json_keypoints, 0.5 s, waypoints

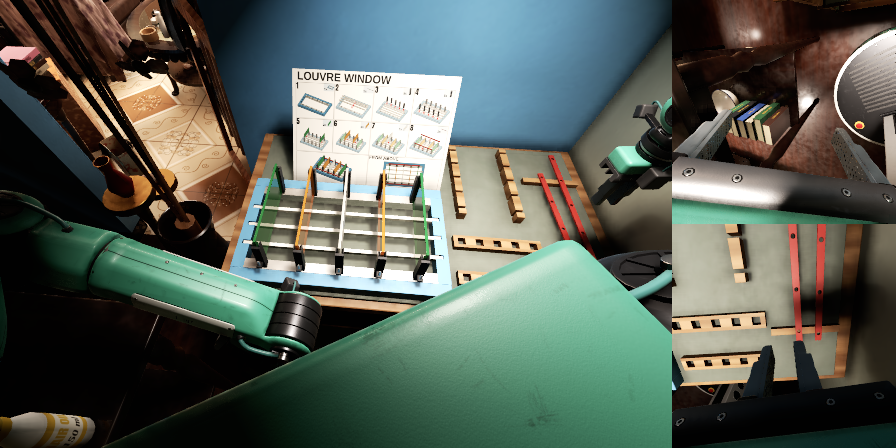R 274 -704 205, 0 0 -100, -38 -93 0, 22. L 298 65 90, 16 46 -87, -66 -61 -44, 110. Base. Head -24 56. Camera 119 -32 713, 52 -22 -83, -40 -92 0
{"right": {"points": [274.7, -703.6, 325.2, 282.4, -684.4, 205.1, 266.5, -723.2, 205.3]}, "left": {"points": [278.4, 10.4, 195.3, 255.3, 25.4, 61.6, 340.6, 104.9, 119.0]}, "base": [0.0, 0.0, 0.000], "head": [-0.411, 0.969]}

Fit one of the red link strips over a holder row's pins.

{"right": {"points": [260.2, -727.4, 247.8, 270.0, -708.8, 127.8, 251.3, -746.4, 127.8]}, "left": {"points": [278.6, 10.1, 195.3, 255.4, 25.2, 61.6, 340.8, 104.7, 119.0]}, "base": [0.2, 0.0, 0.000], "head": [-0.412, 0.968]}
